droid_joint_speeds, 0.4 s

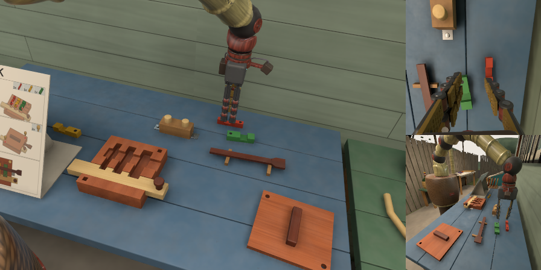R joints 0 63 10 53 0 54 -116, 821 -3 882, -1 0 -100, 90 44 0, 41. Torso joints 310. Camera 160 -389 1450, 61 44 -66, 63 -77 7

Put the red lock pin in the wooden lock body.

[0.02, 0.45, -0.21, -0.52, -0.01, 0.29, -0.02, 0.69, 0.000]
